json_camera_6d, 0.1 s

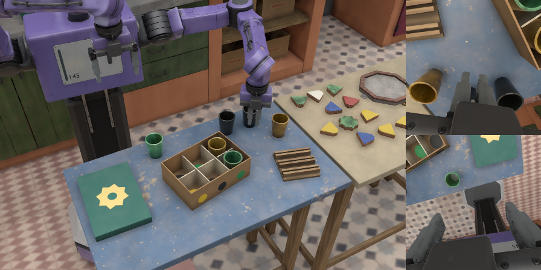R -235 -172 1161, 1 73 68, -93 25 -26, 94. L 163 -48 1360, 1 73 68, -99 -8 10, 13. Base. Camera 1010, -1 -73 -68
{"right": {"position": [-0.235, -0.172, 1.161], "rotation": [0.359, 0.634, -0.685, -0.933, 0.252, -0.256], "gripper": 0.094}, "left": {"position": [0.163, -0.048, 1.360], "rotation": [-0.130, 0.677, -0.724, -0.991, -0.082, 0.102], "gripper": 0.013}, "base": [0.000, 0.000, 0.000]}

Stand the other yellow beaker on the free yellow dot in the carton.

{"right": {"position": [-0.235, -0.172, 1.162], "rotation": [0.359, 0.633, -0.686, -0.933, 0.252, -0.255], "gripper": 0.094}, "left": {"position": [0.163, -0.049, 1.361], "rotation": [-0.122, 0.678, -0.725, -0.993, -0.076, 0.095], "gripper": 0.013}, "base": [-0.002, 0.000, 0.108]}
